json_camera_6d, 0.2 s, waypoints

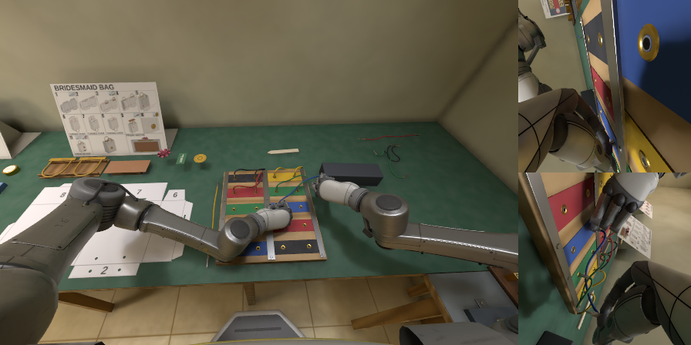R 223 32 672, 15 -32 93, -99 -12 11, 0, tips 19 45 123, 20 61 124, 7 48 68, -11 47 61. L 66 115 689, 10 -34 94, -99 -8 7, 0, tips 19 -44 123, 19 -59 124, 7 -48 67, -11 -47 60. Base. Head -2 49. Camera 629, 0 -66 -75
{"right": {"position": [0.223, 0.032, 0.672], "rotation": [-0.076, 0.938, 0.338, -0.986, -0.122, 0.115], "gripper": 0.000, "thumb": [0.019, 0.045, 0.123], "index": [0.020, 0.061, 0.124], "middle": [0.007, 0.048, 0.068], "ring": [-0.011, 0.047, 0.061]}, "left": {"position": [0.066, 0.115, 0.689], "rotation": [-0.051, 0.937, 0.347, -0.994, -0.081, 0.074], "gripper": 0.000, "thumb": [0.019, -0.044, 0.123], "index": [0.019, -0.059, 0.124], "middle": [0.007, -0.048, 0.067], "ring": [-0.011, -0.047, 0.060]}, "base": [0.000, 0.000, 0.000], "head": [-0.040, 0.848]}

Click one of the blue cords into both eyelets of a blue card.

{"right": {"position": [0.223, 0.032, 0.673], "rotation": [-0.076, 0.938, 0.338, -0.986, -0.122, 0.115], "gripper": 0.000, "thumb": [0.020, 0.055, 0.118], "index": [0.021, 0.052, 0.119], "middle": [0.007, 0.049, 0.069], "ring": [-0.011, 0.046, 0.061]}, "left": {"position": [0.066, 0.117, 0.692], "rotation": [-0.053, 0.938, 0.343, -0.994, -0.082, 0.071], "gripper": 0.001, "thumb": [0.022, -0.068, 0.110], "index": [0.024, -0.038, 0.110], "middle": [0.007, -0.048, 0.067], "ring": [-0.011, -0.047, 0.060]}, "base": [0.000, 0.000, 0.000], "head": [-0.041, 0.848]}
